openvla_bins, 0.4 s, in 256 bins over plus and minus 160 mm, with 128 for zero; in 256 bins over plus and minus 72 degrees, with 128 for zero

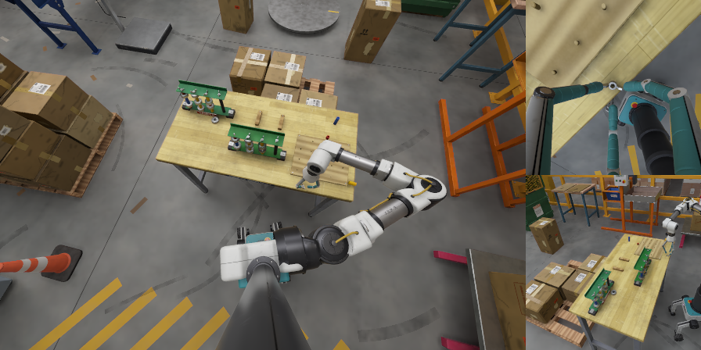R 228 51 1042, 0 36 93, 0 93 -36, 37, tips 0 -25 200, 21 12 200, -22 12 199. Base. Camera 1041, -1 -36 -93

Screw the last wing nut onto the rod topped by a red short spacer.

128 130 135 128 131 137 53 128 128 128 128 128 128 128 128 128 128 128 128
